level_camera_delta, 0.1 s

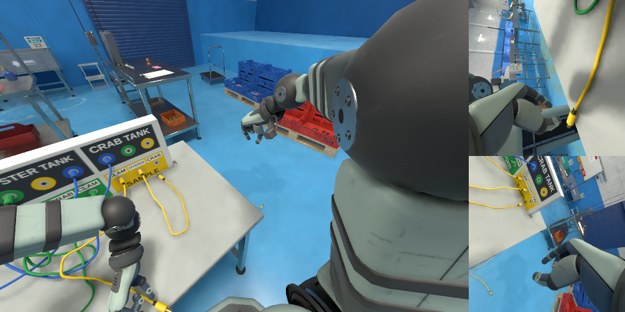R 60 292 411, 13 98 16, -79 1 62, 11, tips 13 23 104, 13 56 105, 5 36 62, -9 34 55. L -213 513 44, 51 83 -22, 33 4 94, 11, tips 12 -23 104, 13 -56 106, 5 -37 62, -8 -34 55. Base. Head -27 41. Camera 1369, 0 66 75, 100 0 0

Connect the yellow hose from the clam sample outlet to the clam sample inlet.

R500500500t500499500i500500500m500500501r500500500 L499505500500500500499t500500500i500500500m500500500r500500500 B500500500
